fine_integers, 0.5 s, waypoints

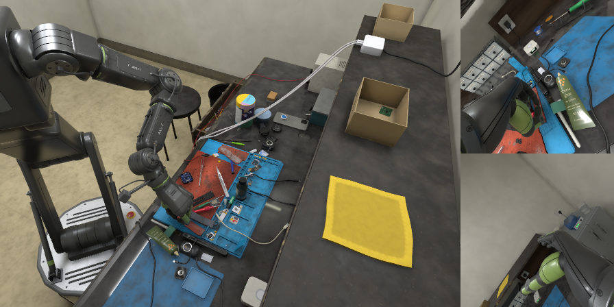R 533 -107 1246, 11 99 0, 99 -11 0, 96, tips 15 -12 123, 21 106 124, 4 106 125, -13 107 122, -28 104 102. L 342 407 796, 1 0 -100, -78 -62 -1, 0, tips 17 -35 106, 19 -54 108, 6 -44 67, -10 -42 59, -21 -40 54. Camera 783 390 1578, -62 25 -74, 34 94 3
53343,-10740,124631,-12849,-11522,-12877,9600,1494,-1201,12307,2112,10563,12425,394,10631,12533,-1255,10666,12163,-2814,10435,10223,34152,40666,79615,-28201,13614,-152,0,1745,-3451,10640,1894,-5364,10848,641,-4415,6680,-985,-4155,5949,-2109,-4034,5404

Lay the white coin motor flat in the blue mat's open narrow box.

53345,-10725,124627,-12838,-11522,-12887,9600,1492,-1200,12307,2112,10562,12425,393,10631,12533,-1256,10666,12164,-2815,10434,10224,38497,45243,82924,-26351,12033,-1985,14,1743,-3654,10535,1945,-5072,10702,639,-4428,6734,-995,-4162,5956,-2064,-4015,5437
